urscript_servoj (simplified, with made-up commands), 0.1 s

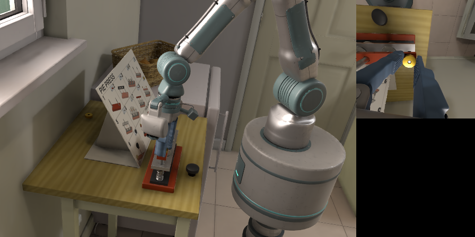R joints -28 21 121 7 35 38, 431 234 145, 3 9 -100, 26 96 10, 28. Torso joints 170. Base. Camera 348 1070 710, 5 -88 -47, -99 -11 11
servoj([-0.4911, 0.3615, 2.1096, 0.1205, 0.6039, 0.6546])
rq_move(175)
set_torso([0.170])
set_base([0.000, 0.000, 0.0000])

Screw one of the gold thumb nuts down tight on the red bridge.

servoj([-0.4989, 0.3548, 2.1192, 0.0488, 0.5663, 1.2694])
rq_move(203)
set_base([0.000, 0.000, -0.0001])
